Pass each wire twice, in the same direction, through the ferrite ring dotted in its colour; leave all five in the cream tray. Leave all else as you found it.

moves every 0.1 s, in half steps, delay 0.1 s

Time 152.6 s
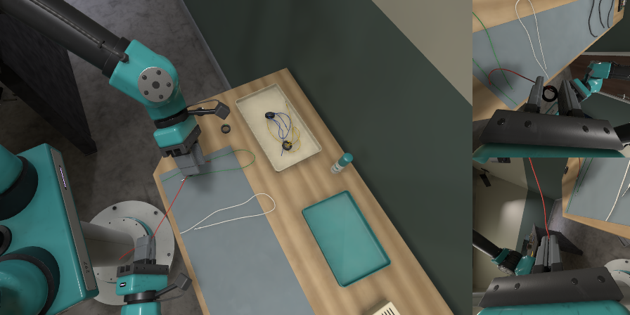C568 R445655266486515598553585495000 L476633301530573438483440422027

R476518452486482508500
R482512460486484508500 L500500500498500498500
R514488506492488508500 L500500500490498494500
R548466552500494510500 L500500500480496490500
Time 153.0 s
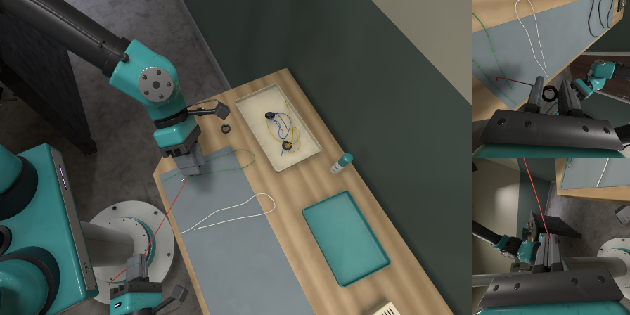C568 R441658257473524593549587492000 L476633301530572438482440422027

R564454574504496510500 L500500502474494488500
R568450576504498510500 L500498502474494486500
R568452574504498510500 L500498502474494486500
R568452574506498510500 L500498502474494486500
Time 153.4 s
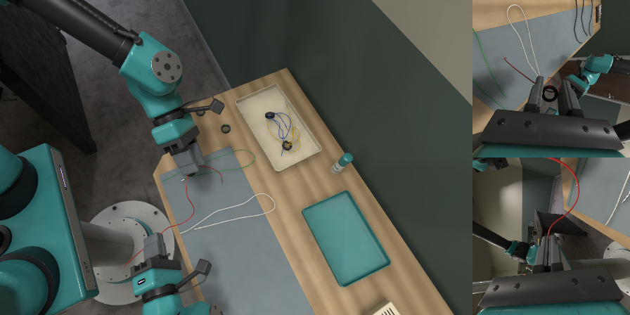C568 R453650270468521592542590494000 L476633301539558428479430432027

R568450576506498510500 L500498504474494486500
R568450574506498508500 L500498504474494486500
R568452574504498508500 L500498504474496486500
R568454574502500506500 L498500504474496486500
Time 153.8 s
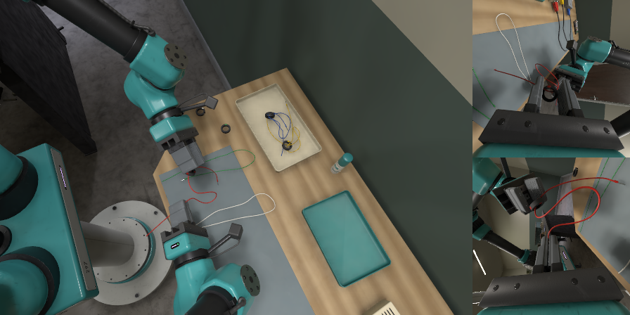C568 R468639286464516592536593498000 L476632302547539421475420445027

R564456570 L498500504474494486500
R562458570 L500498504476494488500
R562458570 L500498502486496492500
R558460566
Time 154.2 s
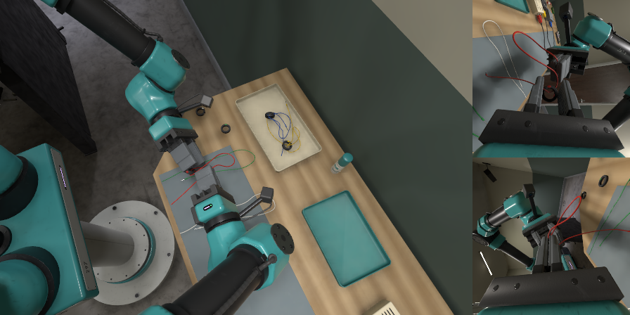C568 R482629302463514592533594498000 L476632302554518418468414460027

R554464560498502498500
R546468552
R534478536
R520488522
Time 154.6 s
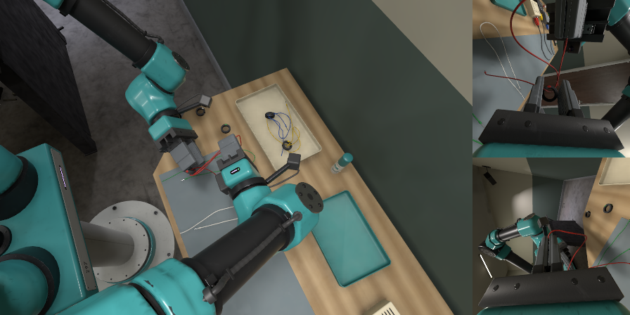C568 R494621315464516592534594497000 L476632302554516418467414461027

R510494510
hold
hold
hold
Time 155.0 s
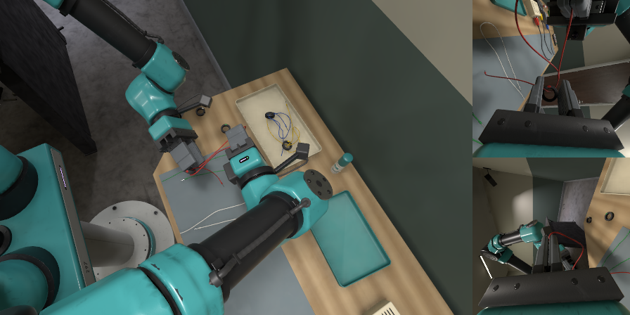C568 R497619319464516592534594497000 L476632302554516418467414461027

R496506510
R492514520
R486514520
R480508514
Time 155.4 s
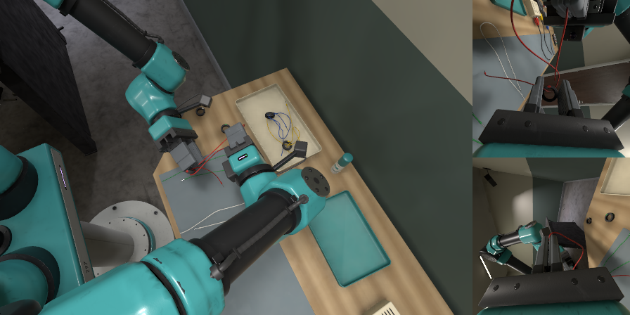C568 R496621321464516592534594497000 L476632302554516418467414461027

R480504510
R484504508
R488504506
R494502504
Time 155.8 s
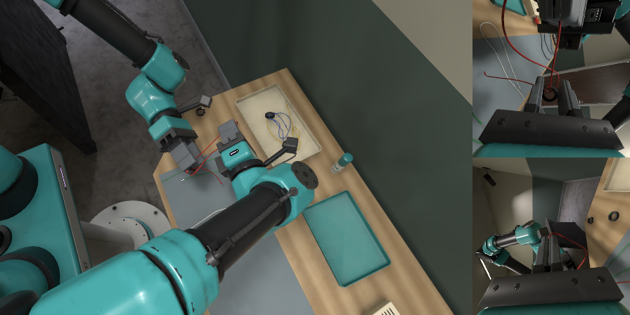C568 R492622323464516592534594497000 L476632302554516418467414461027

hold
R500500500
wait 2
R500500494
R498500486
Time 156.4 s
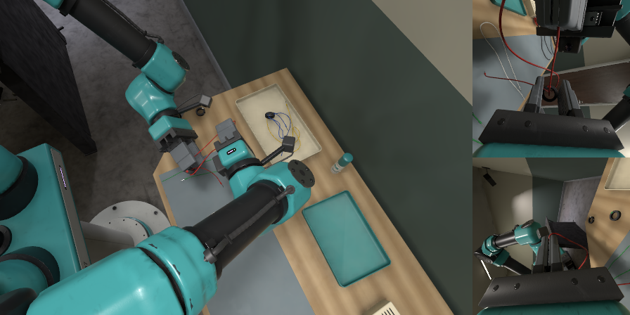C568 R491623324464516592534594497000 L476632302554516418467414461027

R496504480
R494508476
R490512474
R484514470502500500500
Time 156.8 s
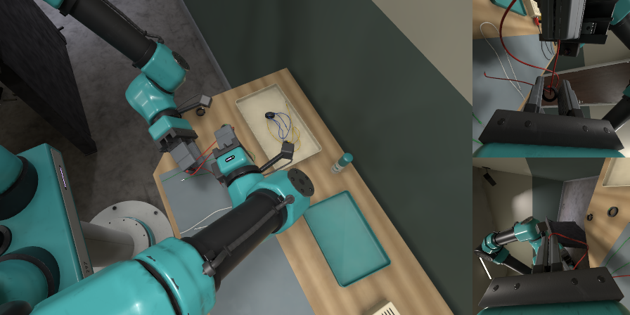C568 R491623320464516592534594497000 L476632302554516418467414461027

R474518458516504496500
R466522448530506492500 L500500500500500498500
R466520450538504484500 L500500500508500490500
R470512458542502474500 L498498500516500482500
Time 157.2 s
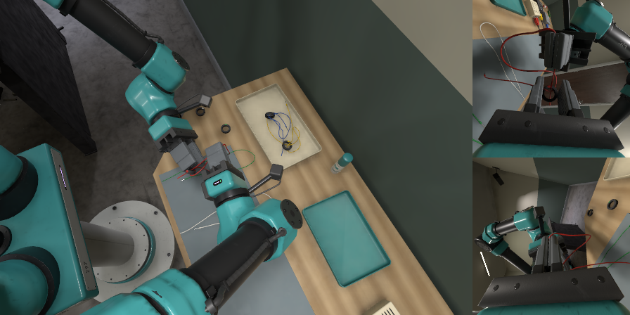C568 R485627311467506594537592507000 L476632302554516418467414461027

R476504470540502470500 L498496498522500476500
R484500480532500472500 L500494500524498470500
R490496488526498472500 L498496498522500472500
R494496494522498476512 L498498498518500478500
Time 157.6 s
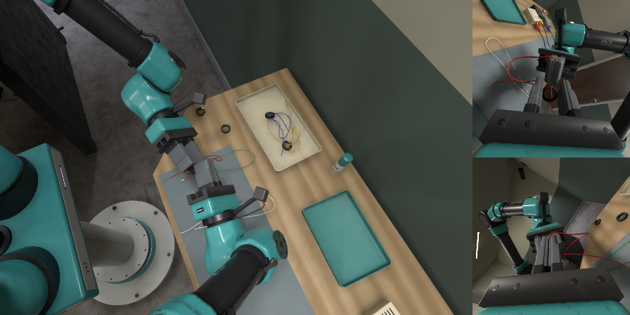C568 R480628304468485593555577531000 L475631302558518420453428449027

R498498498512500486500 L500498500512500486500
R500500498504500496500
hold
R502500500498502498506
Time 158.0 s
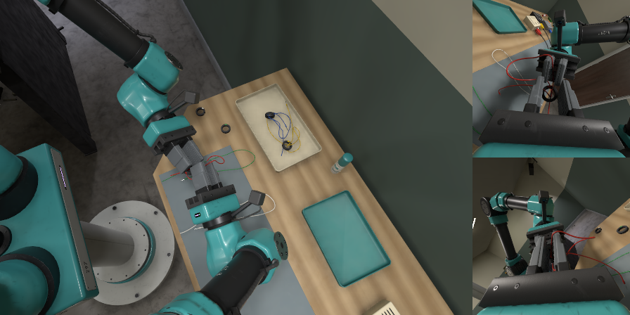C568 R479628303465480592564566539012 L475631302560519422445439443027

R504502502490514492500
R508506500482526486500
R510506496478532482500
R510506490478532484500
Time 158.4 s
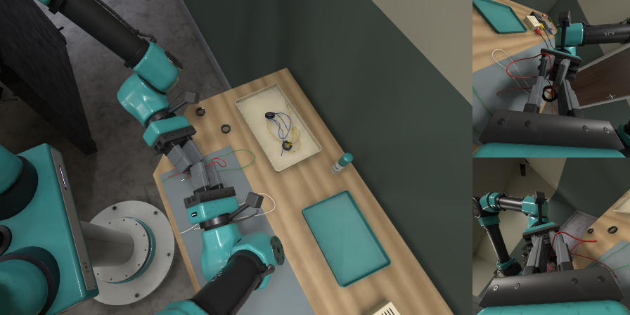C568 R480628303474488596571565528018 L475631302559519422445438443027

R510506472484520492500
R510504456492504502503
R502498460502488516500
R486498474510480526500
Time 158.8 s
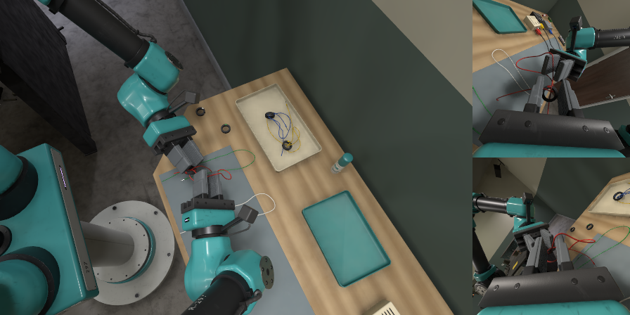C568 R482630297488501599578562509021 L475631302559519422445438443027

R466514478510488530500
R450532476506504530500
R440546474500518528500
R438552476496526524500
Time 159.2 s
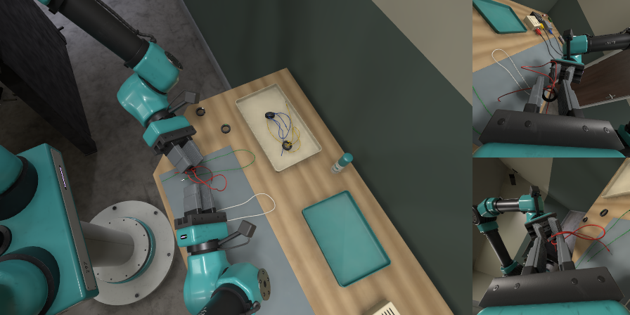C568 R475633291482491598562576518021 L475631302559519422445438443027

R460532484496518514500
hold
R500500500
hold
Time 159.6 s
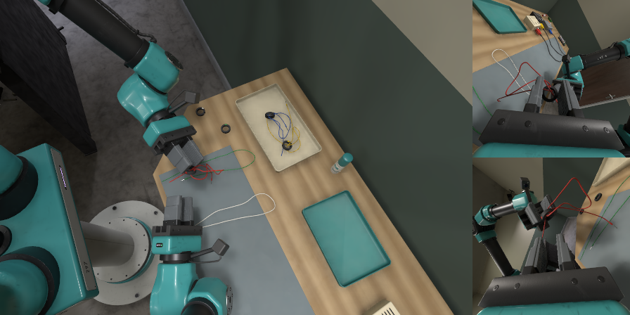C568 R467640288496492600554583509021 L475631302559519422445438443027

hold
R500500500
hold
hold
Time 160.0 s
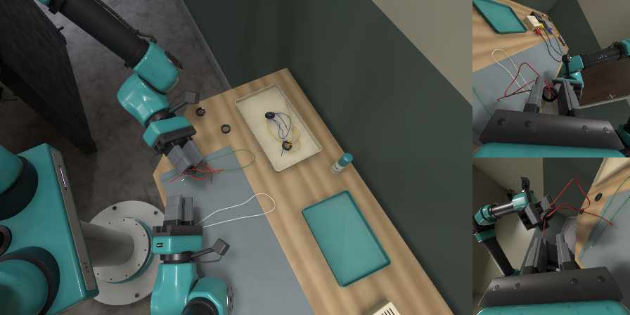C568 R467640288496492600555583509021 L475631302560519422445438443027

hold
hold
R488494512494504514497
R476486526488510528500
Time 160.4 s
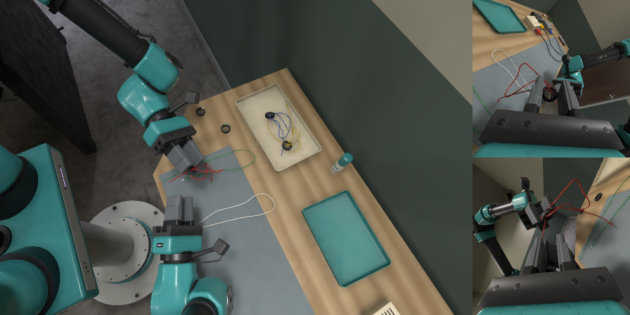C568 R467640288496492600555583509021 L475631302559519422445438443027

R472484532486512530500 L498500500
R480486530488510528500
R496488530492504518500
R510490526
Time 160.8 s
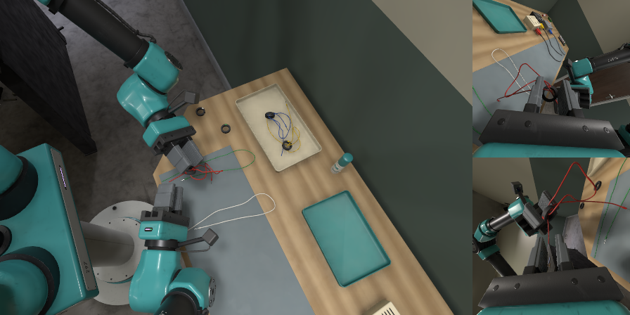C568 R462637294504501600536593498018 L475631302560519422445438443027

R510496514
hold
R502500500
R502500500500502500482
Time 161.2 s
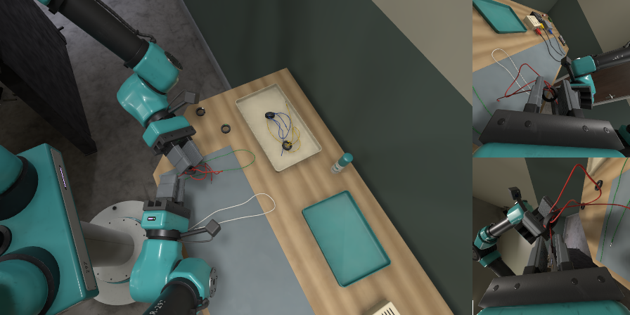C568 R463635298504503600533594496018 L475631302559519422445438443027

R500500500
hold
hold
hold
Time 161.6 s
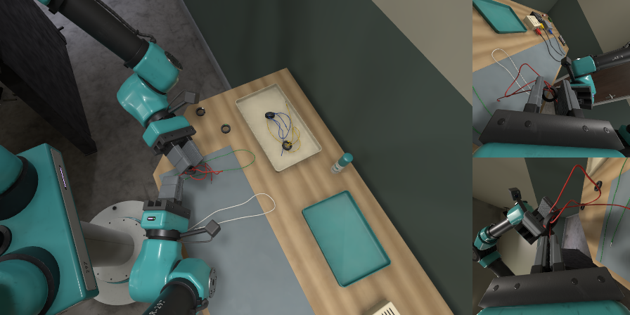C568 R463635298505503600533594496001 L475631302559519422445438443027

hold
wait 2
R494502494500498498500 L502500498498500502500
R488504486500496494500 L504500498496500504500
R482510478498494490500 L504500496494500508500
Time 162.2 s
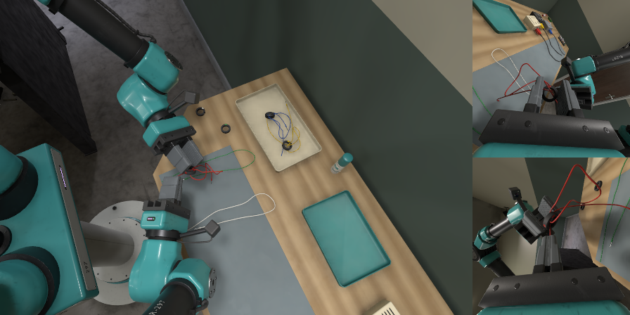C568 R463636297504503600534594496000 L475631302559519422446438444027

R478514472496494488500 L504502496492500510500
R474518466496494486500 L506502494490500512500
R474524466496492486500 L508502496488500512500
R476528464496490486500 L506502494488500514500
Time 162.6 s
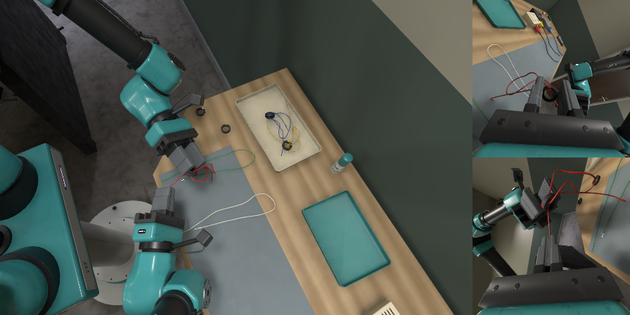C568 R458638291500505600543590496000 L476631301558518421451431448027

R476532462496490484500 L506502494488500514500
R478536462496492484500 L508500494490500514500
R482538464496492484500 L508502496490500514500
R484538466496492486500 L506502494490500512500
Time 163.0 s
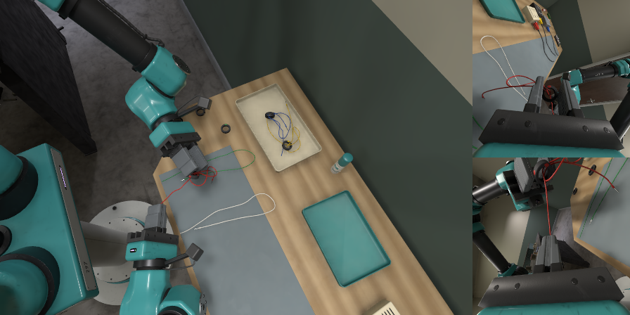C568 R453645283494508600553585497000 L478632300556518419458421454027

R488536472496492488514 L504502494490500510500
R492522484498496492500 L502500496494500506500
hold
hold
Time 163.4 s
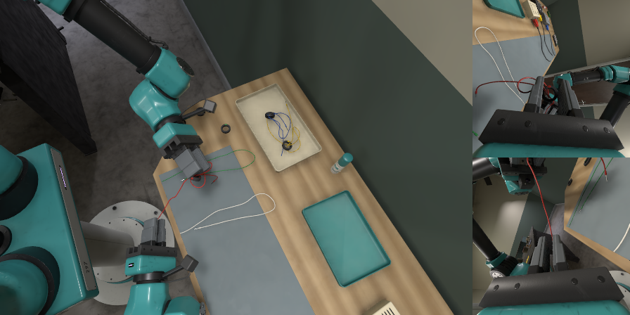C568 R450652277490510599561579498014 L479632299555516418465416460027

hold
hold
hold
hold
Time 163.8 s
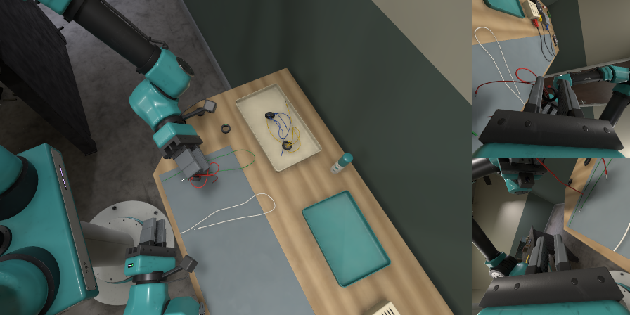C568 R450652277490510599561579497014 L479632299555517418465416459027

hold
hold
hold
hold
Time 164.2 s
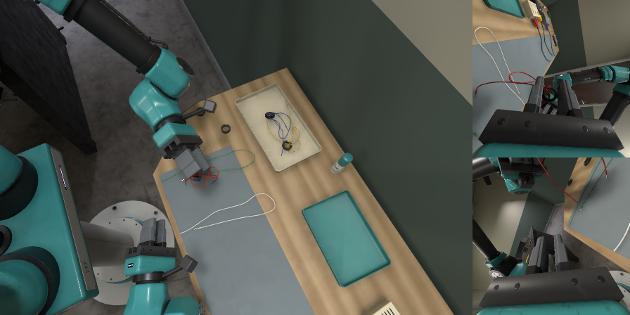C568 R450652277490510599561579497014 L479632299555517418465416459027

hold
hold
hold
hold
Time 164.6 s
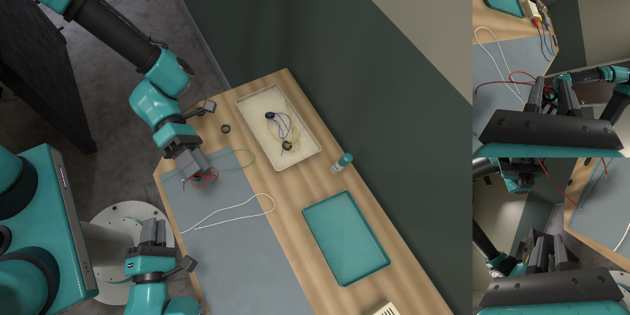C568 R450652277490510599561579497014 L479632299555517418465416459027

hold
hold
hold
hold
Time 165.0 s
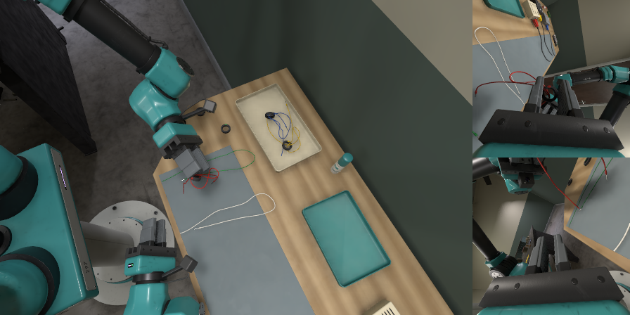C568 R450652277490510599561579497014 L479632299555517418465416459027

hold
hold
hold
hold
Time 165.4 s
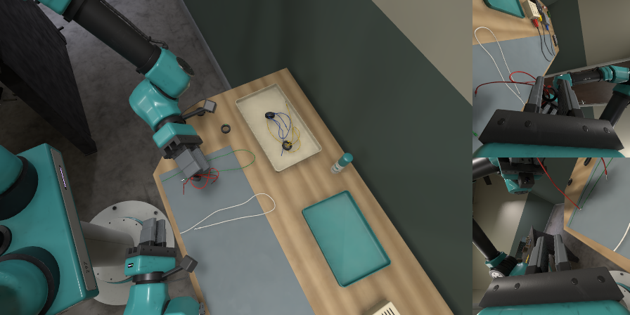C568 R450652277490510599561579497014 L479632299555517418465416459027

hold
hold
hold
R526502480492504496516 L520472528506500500500
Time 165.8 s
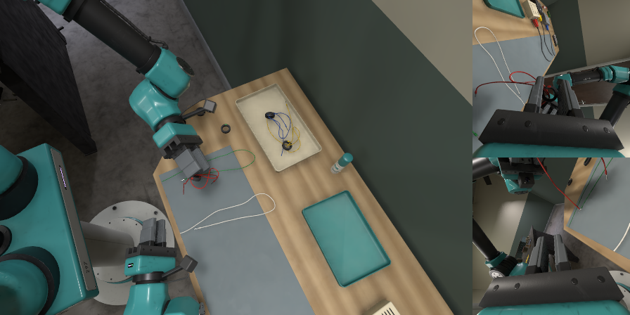C568 R450652277490510599561579497014 L479632299555517418465416459027

R550504464484510490500 L538446558512500498500
R548502472476516486500 L546440572516498496500
R536504492472518486526 L550450576518498496500
R530502502472518486500 L552462580520498496500
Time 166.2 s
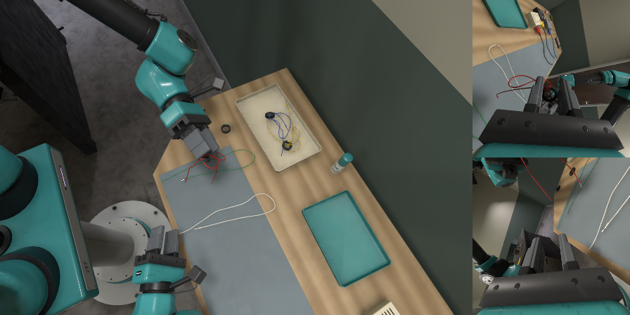C568 R458653272498522598565574485030 L485623309555522419463420453027

R528502506472518486500 L556474582520496496500
R526502508470516486500 L558484584520496496500
R524504508468514486500 L558490586522498494500
R524502510468514488500 L558494588522498494500
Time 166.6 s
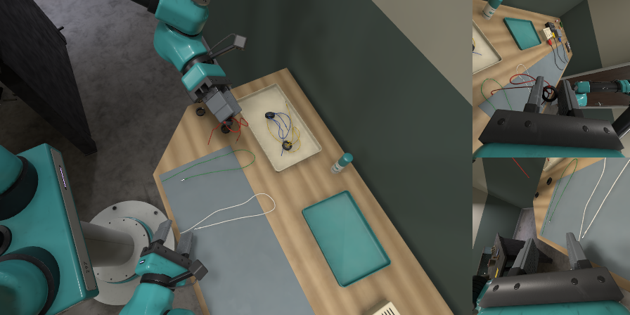C568 R464654273514542590569561461050 L498617327557532424462429441027

R524502512466514490500 L558494590522496496500
R524502510466514492500 L558494586522496496500
R526502510466512494500 L558498586524498494500
R526500510466510496500 L550516572524498494500
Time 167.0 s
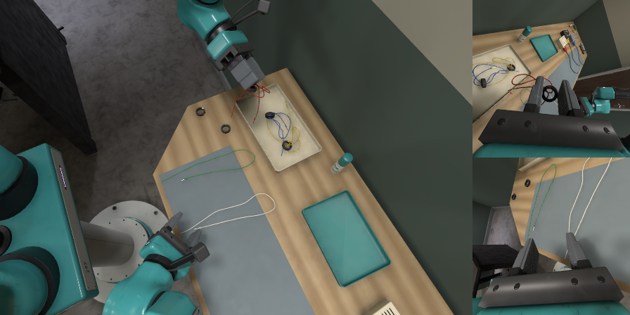C568 R470654275527561574568543440050 L510615346559542431460441430027

R524500512466510498500 L542536556524496494500
R520500508472510500500 L526544528518498496500
R514500506480508502500 L510540506512498498500
R512502504482508504500 L504536496510498498500
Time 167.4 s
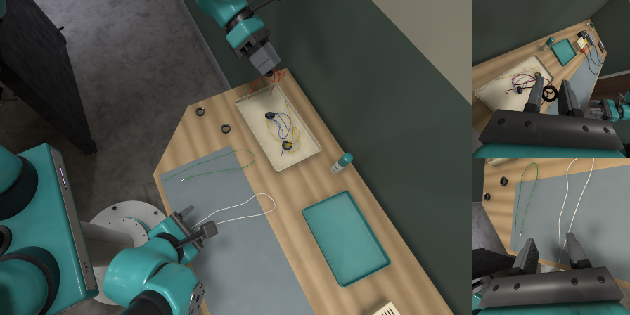C568 R475655278533577555564525427050 L519621358562550439459455421027

R514500506482508504500 L502536494508500498500
R518500508480506506500 L502548492510500498500
R522500510474506508500 L504564492514498498500
R524500510470506512500 L508570486518498496500
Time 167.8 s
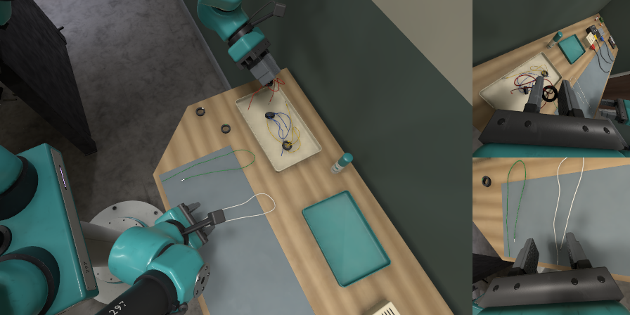C568 R478655279533585541558516420050 L520629357563553444459462418027

R524500514470508516500 L512570480520498496500
R524500512472510520500 L522572466524498496500
R522500512474512522500 L532574458530498494500
R518498512476510526500 L538572450532496492500
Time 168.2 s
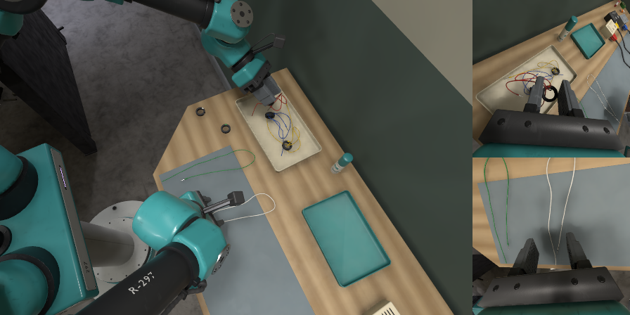C568 R483655281524595519552504415050 L523645352566559453458476412027

R518498514478510528500 L542572444532496492500
R512498510488508520500 L534560450524498494500
R506500504496502508500 L524548464512498498500
L512534482
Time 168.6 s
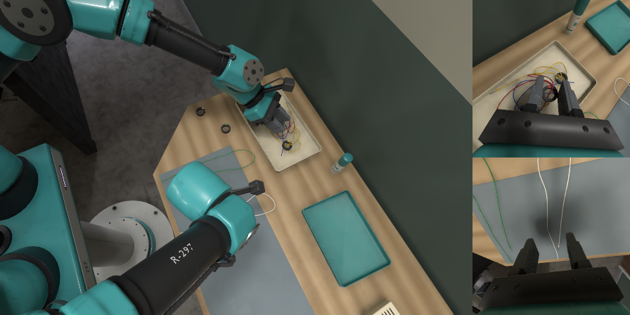C568 R487654284507600504546500411050 L531660341570564467459498409027

L504524494502500500513
L500514498
hold
hold
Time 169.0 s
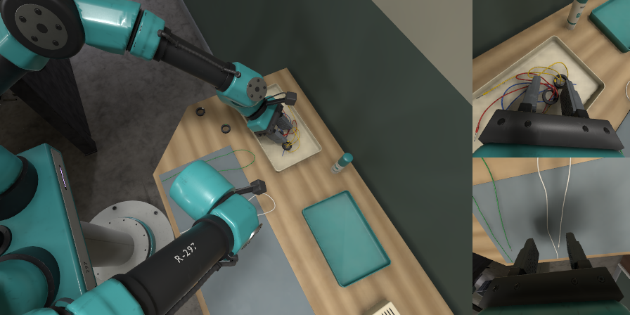C568 R487654284506600503546500411050 L532666339570565469460500409040

hold
hold
hold
L480478510
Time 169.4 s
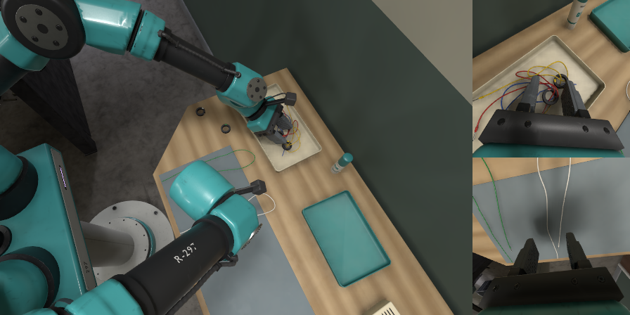C568 R487654284506600503546500411050 L532666339570565469460500409040

L458456518
L448450524498500498500
R500500500 L442464522496500498516
L428476528494500496500
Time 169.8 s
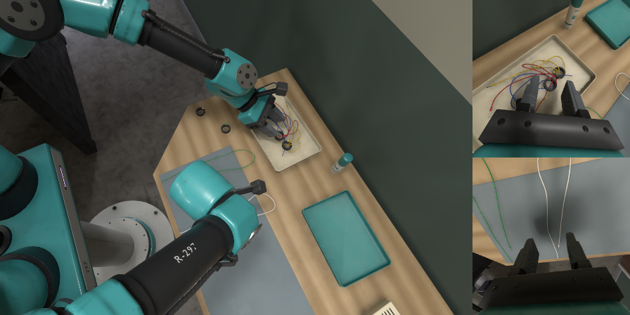C568 R487654284506600504546500411050 L525659342570564469460500408040

L416486530492498494500
L412492534492494492500
L412494532492492492500
L410496534494488494500
